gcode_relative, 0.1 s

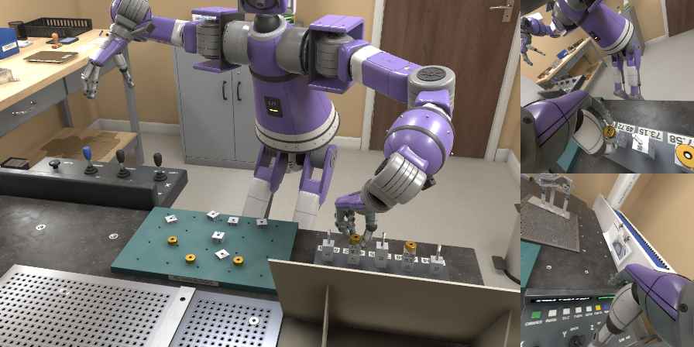R 351 -332 273, 0 0 -100, 95 -30 0, 96, tips 15 -12 123, 21 106 124, 4 106 125, -13 107 122. L 425 405 92, -1 1 -100, 49 87 0, 27, tips 15 -26 124, 24 -69 125, 6 -68 125, -10 -41 61. Camera 1225 640 695, -76 -44 -48, -50 87 -1

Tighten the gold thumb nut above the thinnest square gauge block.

T2 G91 G1 X0.0 Y0.0 Z0.0 A0.0 B-0.2 C11.2 S27.7
T2 M100 (ring) 0.0 0.4 1.4
